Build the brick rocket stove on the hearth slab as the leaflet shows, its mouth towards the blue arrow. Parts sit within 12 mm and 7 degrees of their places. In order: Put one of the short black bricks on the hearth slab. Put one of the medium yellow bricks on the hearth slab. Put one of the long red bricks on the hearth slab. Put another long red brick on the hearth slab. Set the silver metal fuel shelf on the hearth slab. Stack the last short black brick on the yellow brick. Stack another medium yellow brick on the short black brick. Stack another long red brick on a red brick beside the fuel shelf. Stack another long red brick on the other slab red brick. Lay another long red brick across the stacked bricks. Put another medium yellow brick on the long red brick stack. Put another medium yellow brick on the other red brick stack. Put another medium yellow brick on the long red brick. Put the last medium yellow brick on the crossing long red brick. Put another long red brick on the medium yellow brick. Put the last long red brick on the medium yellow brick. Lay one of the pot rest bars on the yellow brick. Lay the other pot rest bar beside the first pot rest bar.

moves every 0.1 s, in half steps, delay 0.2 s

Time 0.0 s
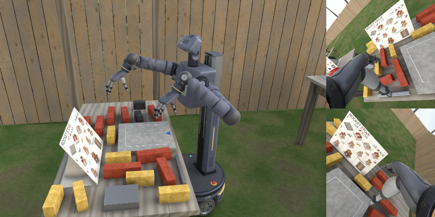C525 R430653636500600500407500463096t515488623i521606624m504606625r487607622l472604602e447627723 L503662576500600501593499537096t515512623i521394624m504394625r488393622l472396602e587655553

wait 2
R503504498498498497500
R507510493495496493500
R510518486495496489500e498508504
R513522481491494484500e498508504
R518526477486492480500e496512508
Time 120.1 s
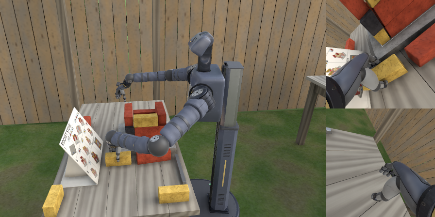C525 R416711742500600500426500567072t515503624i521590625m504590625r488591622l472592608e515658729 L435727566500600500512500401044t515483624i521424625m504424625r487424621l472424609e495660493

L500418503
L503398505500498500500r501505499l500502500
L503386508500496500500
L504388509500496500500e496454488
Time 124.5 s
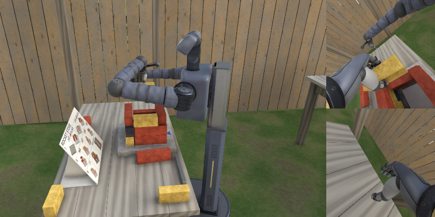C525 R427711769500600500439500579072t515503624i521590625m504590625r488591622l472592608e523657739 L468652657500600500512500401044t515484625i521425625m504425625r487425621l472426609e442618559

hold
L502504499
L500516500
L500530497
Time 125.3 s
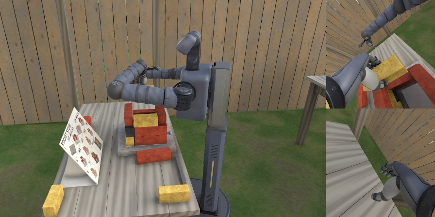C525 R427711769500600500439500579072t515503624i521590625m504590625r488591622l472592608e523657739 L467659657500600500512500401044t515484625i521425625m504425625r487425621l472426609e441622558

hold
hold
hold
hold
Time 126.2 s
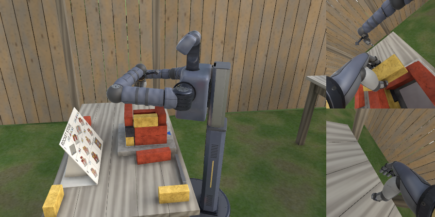C525 R427711769500600500439500579072t515503624i521590625m504590625r488591622l472592608e523657739 L467666657502600499512499401044t515484625i521425625m504425625r487425621l472426609e441626558

L502550499e500526497
L502550499e500528497
L502548499e500526497
L502534499e500520497
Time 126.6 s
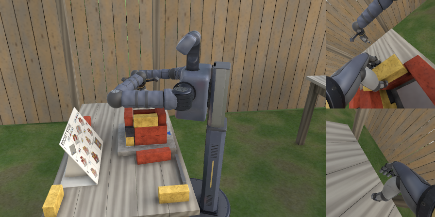C525 R427711769500600500439500579072t515503624i521590625m504590625r488591622l472592608e523657739 L467679657502600499512499401044t515484625i521425625m504425625r487425621l472426609e440633558

L502518499e501512502
Le500502500
L502498499
hold
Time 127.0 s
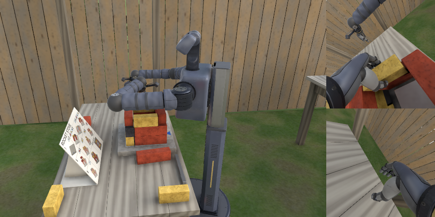C525 R427711769500600500439500579072t515503624i521590625m504590625r488591622l472592608e523657739 L467686658501600499512499401044t515484625i521425626m504425625r487425621l472426609e441638558

Lt498468491i500517496m501509497l499502500
L500502497t498475494i500513497m501507498r500504499l499501500
Lt499491499i500504500m500502500r500501500
L500500497t500501500i500499500m500499500r500499500l501499500
Lt500502500i500498500m500498500r500498500l501498500
L502496499t500503500i500497500m500497500r500496500l500497500
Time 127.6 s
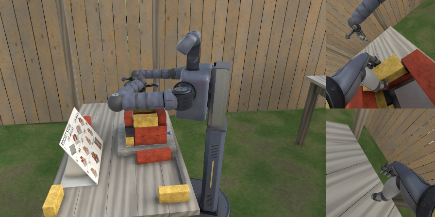C525 R427711769500600500439500579072t515503624i521590625m504590625r488591622l472592608e523657739 L467686658501600499512499401046t515485625i521425626m504424626r487425621l472425609e441638558

L502474499t500503500i500496500m500496500r500495500l500495500
L502446499t500510500i500489500m500489500r500489500l500487500
Re500502500 L502418499t500510500i500488500m500488500r500488500e498448501
L500406493500498500500t500507500e500440497
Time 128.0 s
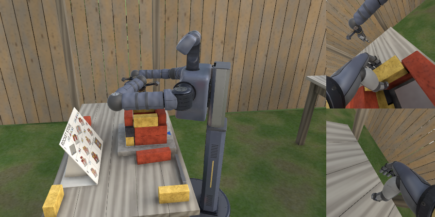C525 R427711769500600500439500579072t515503624i521590625m504590625r488591622l472592608e523657739 L467682657502600499512499401053t515489625i521421626m504421626r487420621l472421609e441637558

L491408467500486500500l500496499e503440473
L482422437500472497500
L477436416502466496500t500499500
L471448405502466496500
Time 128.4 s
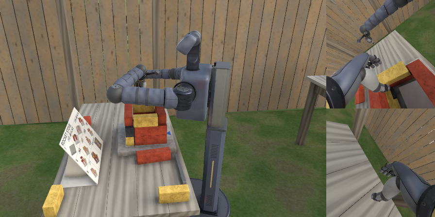C525 R427712769500600500439500579072t515503624i521590625m504590625r488591622l472592608e523658739 L466663653501600499519499402073t515497625i521410626m504410626r487409621l473410609e441625555

L467456403500468497500
L466462401500468497500
L463466401500466497500e535486401
L461470400499466496500e542486404
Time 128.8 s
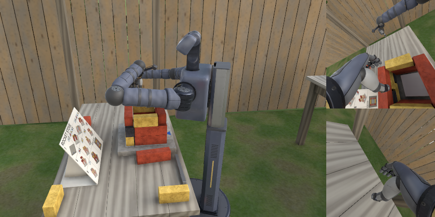C525 R427711769500600500439500579072t515503624i521590625m504590625r488591622l472592608e523658739 L460652633504600502543500410072t515497625i521410626m504410625r487409621l473409609e444620536

L461472400500466497500
L459476399500466497500
L458480400500466497500
L453484401500466497500
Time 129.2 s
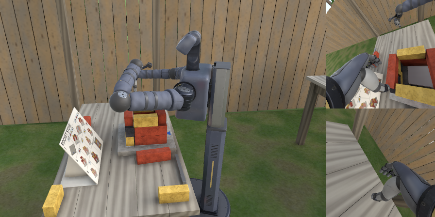C525 R427711769500600500439500579072t515503624i521590625m504590625r488591622l472592608e523657739 L452646611505600505565500424072t515497625i521410626m504410625r487409621l473409609e453618515

L453488401502468499500
L453488401502468499500
L451492400502466499500
L449496401502466499500
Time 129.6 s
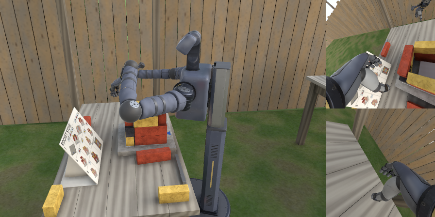C525 R427711769500600500439500579072t515503624i521590625m504590625r488591622l472592608e523657739 L442643590505600508581500442072t515497625i521410626m504410625r487409621l473409609e466621497

L449498401502466499500
L447502402502466499500
L447506402502466499500
L446508404502466499500
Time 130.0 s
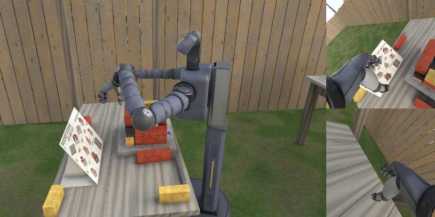C525 R427711769500600500439500579072t515503624i521590625m504590625r488591622l472592608e523657739 L432642569504599511593500464072t515497625i521410626m504410625r487409621l473409609e479625486

L445512406503466500500
L444516408501466502500
L444520408501466502500
L445524409503468500500
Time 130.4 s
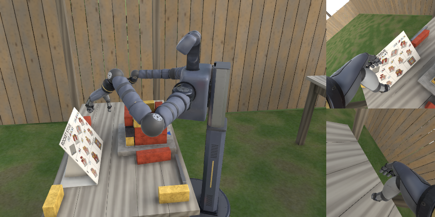C525 R427711769500600500439500579072t515503624i521590625m504590625r488591622l472592608e523657739 L420644548502599514599500489072t515497625i521410626m504410625r487409621l473409609e489628480

L443528410501480502500
L441532412500492500500
L441536414
L441542417498498501500
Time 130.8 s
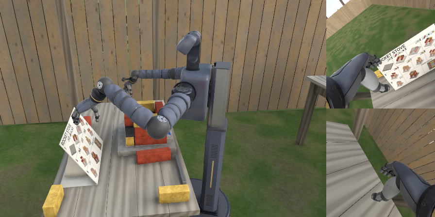C525 R427711769500600500439500579072t515503624i521590625m504590625r488591622l472592608e523657739 L408649529499599515600500507072t515497625i521410626m504410625r487409621l473409609e494629478

L441548422
L442552423
L443558428
Re500502500 L445564431e475502510
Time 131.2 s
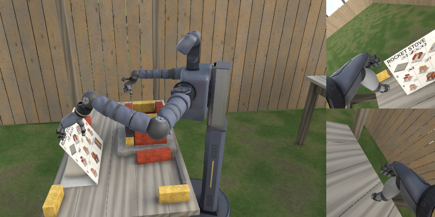C525 R427711769500600500439500579072t515503624i521590625m504590625r488591622l472592608e523657739 L395659511499599515600500508072t515497625i521410626m504410625r487409621l473409609e494630478

L447570437
L450574440
L454586447
L456590453
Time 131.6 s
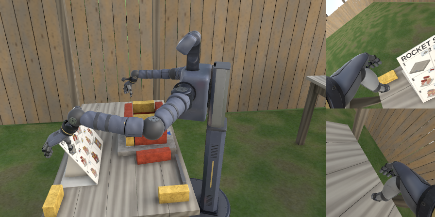C525 R427711769500600500439500579072t515503624i521590625m504590625r488591622l472592608e523658739 L384673496499599515600500508072t515497625i521410626m504410625r487409621l473409609e489631480

L463596462
L469598471
L478594479
L486586488
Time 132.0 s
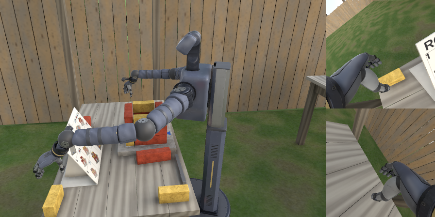C525 R427711769500600500439500579072t515503624i521590625m504590625r488591622l472592608e523658739 L375693486499599515600500508072t515497625i521410626m504410625r487409621l473409609e480636485

L493568493
L495548496
L499524498
hold
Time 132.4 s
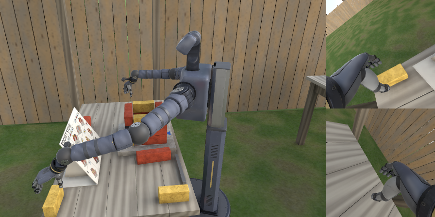C525 R427711769500600500439500579072t515503624i521590625m504590625r488591622l472592608e523658739 L372709484498599515600500508072t515497625i521410626m504410625r487409621l473409609e474643490

hold
L502518503499500498500t500498500i500502500m500504500r500505500l500504501e493500505
L502540506t500497500i500503500m500505500l500505501
L500556507499500498500t500497500i500503500m500505500r500506500l500504500
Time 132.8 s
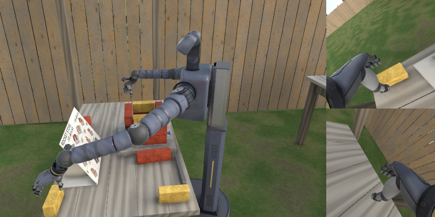C525 R427711769500600500439500579072t515503624i521590625m504590625r488591622l472592608e523658739 L372711484498599515600501508072t515497625i521410626m504410625r487409621l473409609e473645491

L500562503t500497500i500503500m500505500r500505500l499500499
L500552500t500497500i500503500m500505500r500505500l499497498
L502534499t500497500i500503500m500505500r500505500l499497498
L503516500t500497500i500504500m500505500r500505500l499492498
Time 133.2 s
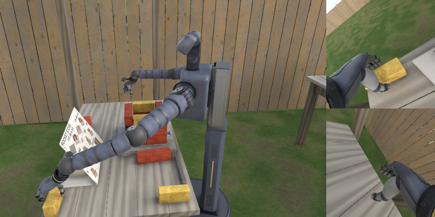C525 R427711769500600500439500579072t515503624i521590625m504590625r488591622l472592608e523658739 L372723485499599515600499508063t515493625i521413626m504416626r487417621l474418611e470649495

L503506500t500497500m500505500r500505500
Lt500496500i500504500m500501500r501500500
Lt500496500i500504500
Lt500496500i500504500r500499500
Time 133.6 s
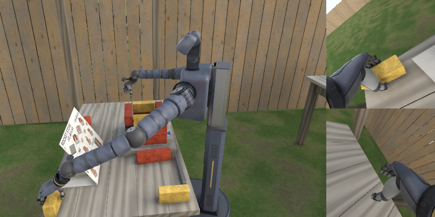C525 R427711769500600500439500579072t515503624i521590625m504590625r488591622l472592608e523658739 L372726485499599514600500508056t515490625i521418626m504420626r487421621l473411609e469652496

Lt500496500i500505500
Lt500496500i501500500
Lt500496500
Lt500496500i500499500
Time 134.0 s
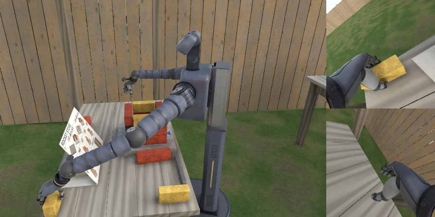C525 R427711769500600500439500579072t515503624i521590625m504590625r488591622l472592608e523658739 L372727485499599515600500508050t515485625i521420626m504420626r487419621l472410609e469652496

Lt500496500
L500500500t500500499i500501500
Lt501489498i500507499m500505499r500502500
Lt502477494i500514498m500508498r500503500l500501500
Lt502469491i499517497m500510497r500504500
Lr500504500l500501500
Li499517497m500511498r500505499l500502501
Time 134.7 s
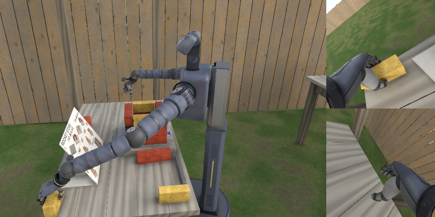C525 R427711769500600500439500579072t515503624i521590625m504590625r488591622l472592608e523658739 L372727485499599515600500508045t515481624i521421625m504420625r487420622l473411609e469652496

Ll500503501
Ll500502501
Ll500499500
L500496500
L500480500
L502458499
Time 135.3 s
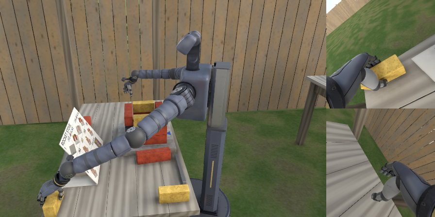C525 R427711769500600500439500579072t515503624i521590625m504590625r488591622l472592608e523658739 L372727485499599515600500508044t515480624i521421625m504421625r487421621l472413610e469652496

L499426498501500502500
L502398499
L501382502
L501378502e523448476
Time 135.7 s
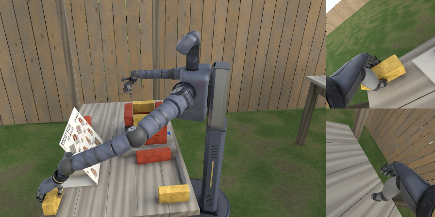C525 R427711769500600500439500579072t515503624i521590625m504590625r488591622l472592608e523658739 L372720484500599515600499508044t515480624i520421625m504421625r487421621l472412610e471648493

L501378502e514452482
L501378502e513460488
L502378503e507466493
L505380507e508468494
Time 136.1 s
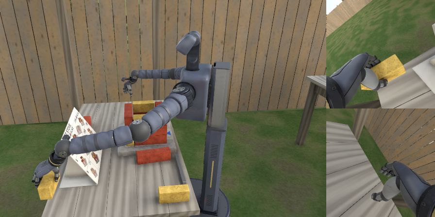C525 R427711769500600500439500579072t515503624i521590625m504590625r488591622l472592608e523658739 L372697484500599515600499508044t515480624i520421625m504421625r487421621l472412610e475638488

L508380514e508470497
L513382525e508472497
L521388539501498502500e510474493
L527396552e514476492
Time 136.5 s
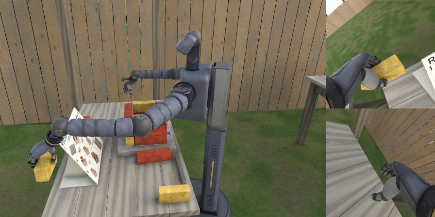C525 R427711769500600500439500579072t515503624i521590625m504590625r488591622l472592608e523658739 L373673485500599515600499508044t515480624i520421625m504421625r487421621l472412610e477631487

L534406564e514482492
L539416575e513484493
L545432586t501470491i501517497
L548444594500500500500
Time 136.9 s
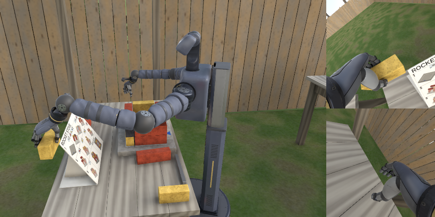C525 R427711769500600500439500579072t515503624i521590625m504590625r488591622l472592608e523658739 L378652495499599515600500509044t515480624i520421625m503421625r487421621l472412610e480627485

L550456597
L551464599
L552474600
L552480600502500499500
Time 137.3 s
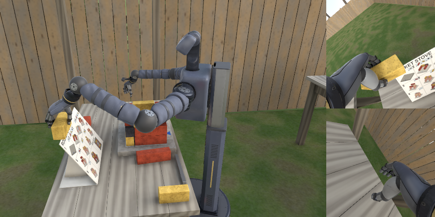C525 R427711769500600500439500579072t515503624i521590625m504590625r488591622l472592608e523658739 L388641515499599515600500509044t515480624i522421625m504421625r487421621l472412610e482625484

L553486602e490488507
L553490602e484484512
L553494602e477484516
L552498600500498500500
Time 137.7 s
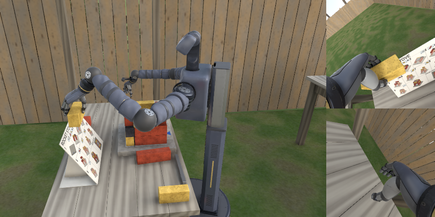C525 R427711769500600500439500579072t515503624i521590625m504590625r488591622l472592608e523658739 L399638536499599515600500510044t515480624i522421625m504421625r487421621l472412610e481624485

L552502600
L553504602
L555506601502500499500
L554508599e454476545
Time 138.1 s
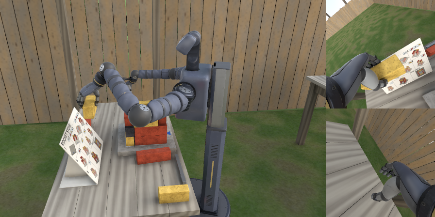C525 R427711769500600500439500579072t515503624i521590625m504590625r488591622l472592608e523658739 L409639558498599514599500511044t515480624i522421625m504421625r487421621l472412610e475621489

L553512598e451476552
L551514599e447476563
L551516599e445476571
L551516599502498499500e445478581
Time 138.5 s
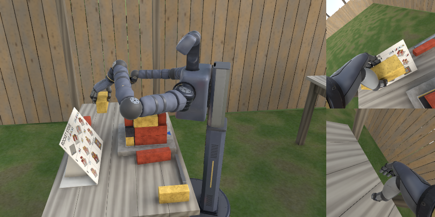C525 R427711769500600500439500579072t515503624i521590625m504590625r488591622l472592608e523658739 L420642579498599515599500511044t515480624i522421625m504421625r487421621l472412610e465617499

L553520598e448482589
L553522598e451484597
L552524596e457486605
L550526594e464490607
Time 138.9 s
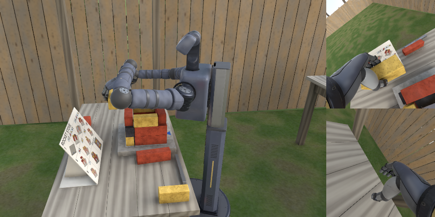C525 R427711769500600500439500579072t515503624i521590625m504590625r488591622l472592608e523658739 L431647600499599515599500512044t515480624i522421625m504421625r487421621l472412610e453613516

L546530585e473494600
L540530572t500470491e489476587
L529528551e497476561
L518522529e498492538
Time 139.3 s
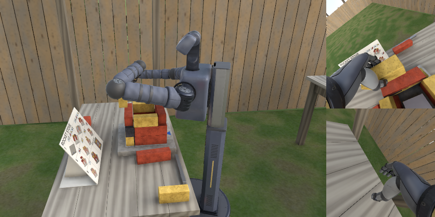C525 R427712769500600500439500579072t515503624i521590625m504590625r488591622l472592608e523658739 L441654620498599515599500512044t515480624i522421625m504421625r487421621l472412610e445611539

L510512510e498504518
L503500500e501498504
hold
hold
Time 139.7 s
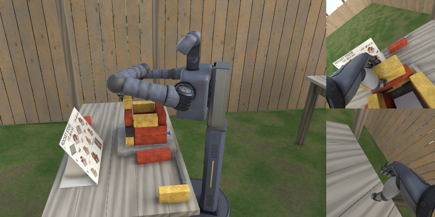C525 R427711769500600500439500579072t515503624i521590625m504590625r488591622l472592608e523658739 L445660628498599515599500512044t514480624i522421625m504421626r487421621l472412610e444609548

hold
hold
hold
L503494498
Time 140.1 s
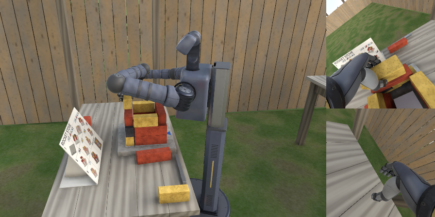C525 R427711769500600500439500579072t515503624i521590625m504590625r488591622l472592608e523658739 L445660628498599515599500512044t514480624i522421625m504421626r487421621l472412610e444609548

hold
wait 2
L500504500499496498500
L503518500498494497500
L503530500
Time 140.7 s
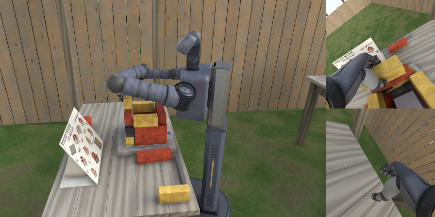C525 R427711769500600500439500579072t515503624i521590625m504590625r488591622l472592608e523658739 L445660628498599515599500512044t514480624i522421625m504421626r487421621l473412610e444609548

L502532499
L502524499
L502514499
Lt502470491i499516497
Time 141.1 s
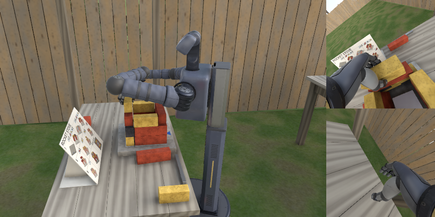C525 R427711769500600500439500579072t515503624i521590625m504590625r488591622l472592608e523658739 L445667628499599514599499515044t514480624i522421625m504421626r487421621l472412610e443612550

hold
hold
hold
R502472499 L500502497t501484497i500508499m501505499r500502500
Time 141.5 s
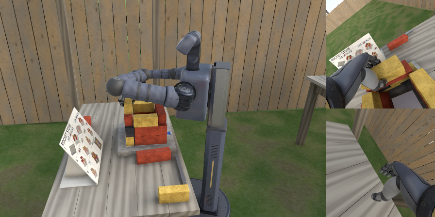C525 R427711769500600500439500579072t515503624i521590625m504590625r488591622l472592608e523658739 L445669629499599514599499514044t514480624i521421625m504421626r487421621l472412610e443613550

R503444498 L502500499t499500500i501500500m500501500r500500501
R503418498 Lt500501500i500498500m500498500r500498500l500499500
R500404497 L502496499t500502500i500497500m500497500r500497500l500497499
R500396500 L503474498t500503500i500496500m500496500r500496499l500496499
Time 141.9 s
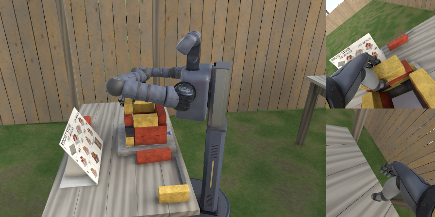C525 R428704769500600500439500579072t515503624i521590625m504590626r488591622l472592608e523656740 L445669628499599514599499515047t515482625i521421625m504420626r487420622l472412610e443613550

R500394500 L502450496t500510500i500493500m500493500r500492500l500493497
R500392500e489458505 L493428490500502500500t500514500i500489500m500489500r500489500l500490496e513458481
R500392500 L480420480498502501500t500511500i500493500m500494500r500493500l500493497
R500392500 L458432459496502501500i500497500r500498500l499495498
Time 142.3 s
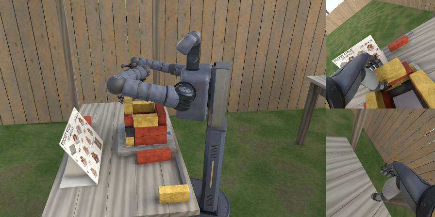C525 R428682769500600500439500579072t515503624i521590625m504590625r488591622l472592608e523649741 L446662628499599514599499514059t515489625i521414625m504414626r487414621l473408608e443611550

R499394498 L438458441494504499500l499500500
R498402497 L425482430494504499500l500502501
R499414498 L424502429496502501500l500504502
R500434500 L425518430494502502500l500505502
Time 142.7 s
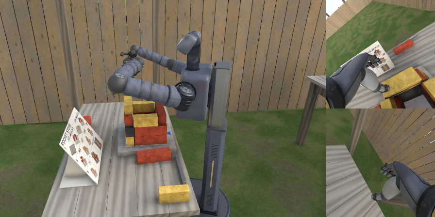C525 R428659769500600500439500579072t515503624i521590625m504590625r488591622l472592608e518641741 L436650618500599511599499512073t515497625i521409625m504410626r487409621l472403606e447605538

R501454502 L429530432494504502500e519526434
R501476502 L432540436493504500500e518528440
L433548437e517532448
L437556439496502501500
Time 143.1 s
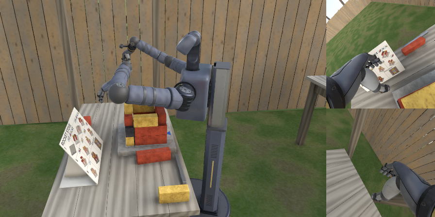C525 R428646769500600500439500579072t515503624i521590625m504590625r488591622l472592608e514635740 L420654603500600507600500510073t514497625i521409625m504410626r487409621l472408608e450611523

L442562443494504502500
L452566453494504502500
L462564464496502501500
R500500500 L476554477496502501500
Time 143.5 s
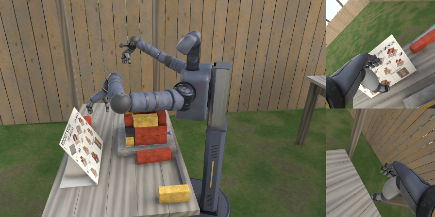C525 R428646769500600500439500579072t515503624i521590625m504590625r488591622l472592608e514634740 L407667590500600503600500507073t515497625i521409626m504410626r487409621l472408608e454618513

L486540488
L495522496
hold
hold
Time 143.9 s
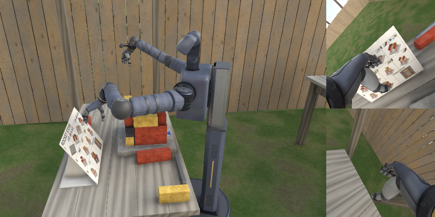C525 R428646769500600500439500579072t515503624i521590625m504590625r488591622l472592608e514634740 L402677586500600500600500506073t515497625i521409626m504410626r487409621l472408608e454624510

hold
hold
hold
R500500500 L501500502
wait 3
B496500500
R500500500 B484500500
